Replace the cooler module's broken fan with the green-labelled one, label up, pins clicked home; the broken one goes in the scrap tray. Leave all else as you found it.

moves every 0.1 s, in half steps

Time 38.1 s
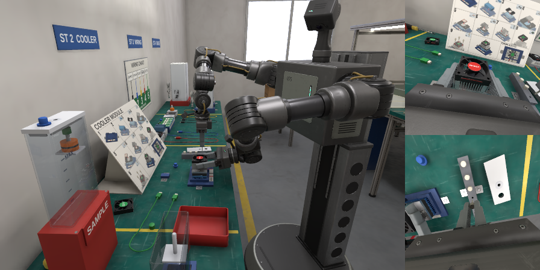C520 R496609511500600500504500600011e500513566 L491608468402521504504500600065e527545410

hold
hold
R500500500
hold
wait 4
R502508499
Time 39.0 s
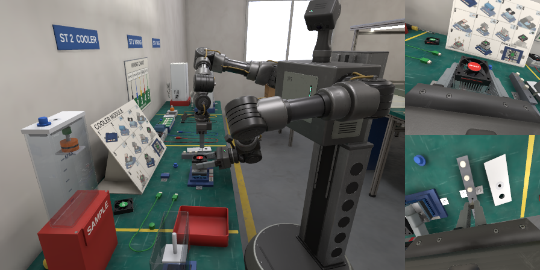C520 R496610511500600500504500600011e500514566 L491608468402521504504500600065e527545410

R502516499
R500526500
R500528500
R500530500
R502526499500500500514 L500500500500500500515
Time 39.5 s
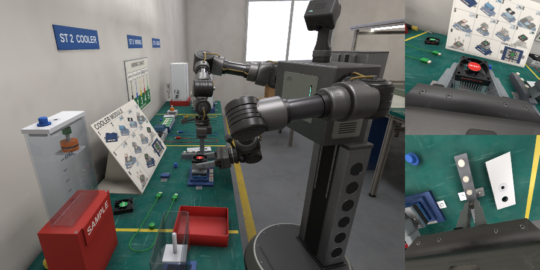C520 R497616511500600500504500600011e499519565 L491608468402521504504500600065e527545410

R502516499
hold
R500500500
hold
hold
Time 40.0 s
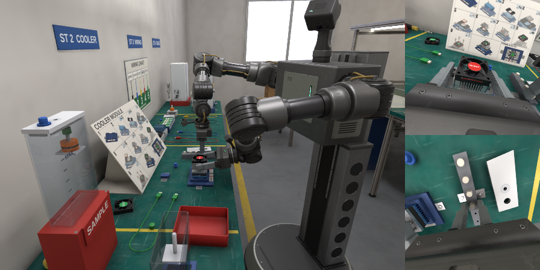C520 R497618511500600500504500600025e498520564 L491608468402521504504500600080e527545410

R500482500 L498490501503508493500
R500464500 L497482499506516487500
R500438500 L496472498506522479500
R502428499e514444507 L500472500506522472500
R502440499 L504476502505516475500
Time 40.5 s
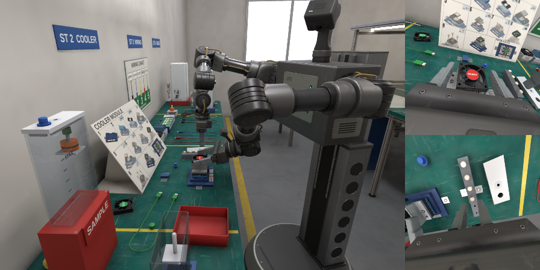C520 R497606511500600500504500600025e500513566 L491603468408535518518495598080e528533403

R502466499 L506486506504512481500
R499480498 L504490507502508484500
R498484501 L503488508500508486500
R500484500 L502488496500504486500e553668467
R502488499 L505486497499504484500e516590523
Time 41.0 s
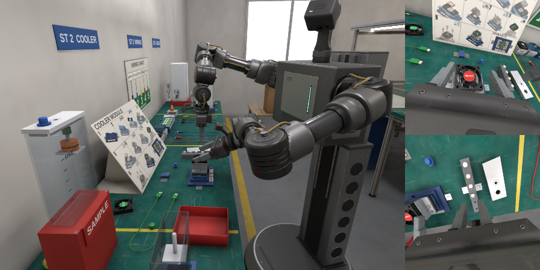C520 R497601511500600500504500600025e502508567 L492600469416547525523490597080e538560384

R501494502 L504492492498500482500e477490552
L502488496495498482500e450398558
L502492496492494481500e454388550
L508490497492492477500e461372553
L518488498489490469500e472360562
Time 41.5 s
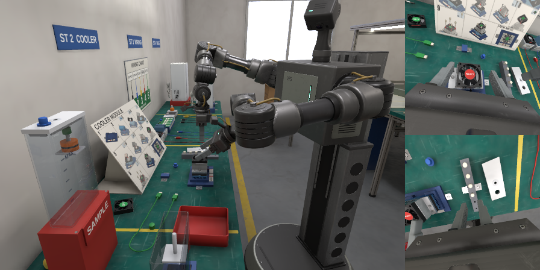C520 R497601511500600500504500600025e502507566 L494598468425562520519491598080e531545395

L522486497486486464500e478360572
L526482499484482465500e491372576
L524484501484482470500e499394563
L522486500488486475500e506416552
L514492500493490483500e506446534
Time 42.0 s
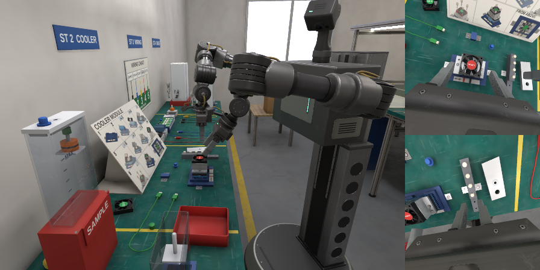C520 R497600511500600500504500600025e502507566 L499594467441581503505499600080e528516410

L507498500497496492500e504474517
hold
hold
hold
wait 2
L492512498e500500500
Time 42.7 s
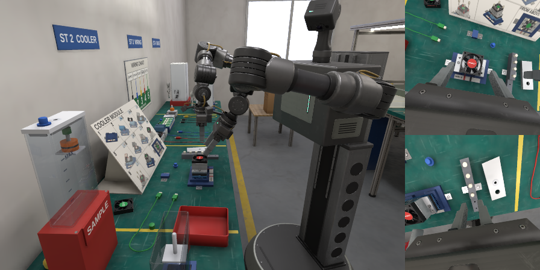C520 R497600511500600500504500600025e502507567 L500594467443582502504500600080e529513412

L483524499e501494504
L477530498500502500500e501494509
L478530500e500496507
L478530500e498508504
L481528501
